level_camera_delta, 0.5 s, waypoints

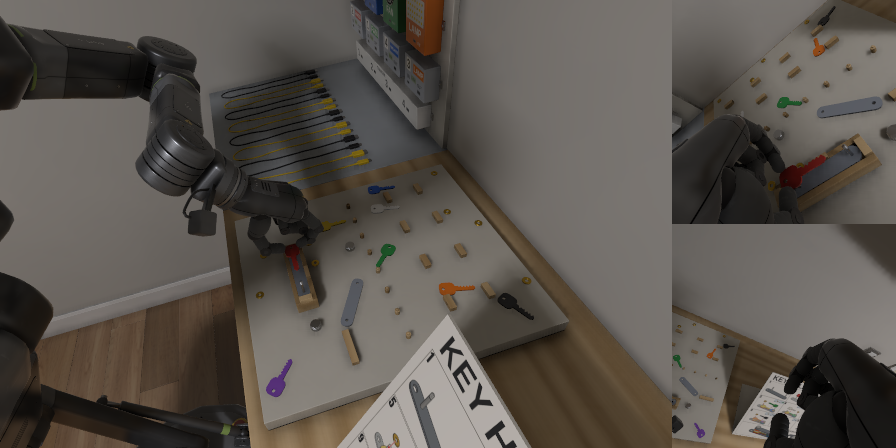R -176 -30 249, 0 100 0, 100 0 1, 11, tips 18 29 106, 17 65 108, 6 44 74, -10 40 66, -21 39 60. L -123 462 418, 0 100 0, -96 0 -28, 8, tips 18 -31 106, 18 -62 108, 6 -45 63, -10 -42 56, -22 -42 51. Base. Camera 533, -8 70 71, 99 12 0

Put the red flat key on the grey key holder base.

R500500500500500500501t500499500i500500500m500500501r500501500l501500500 L500504500495500498492t500494497i501507497m500501500r500500500l500500500 B500500500
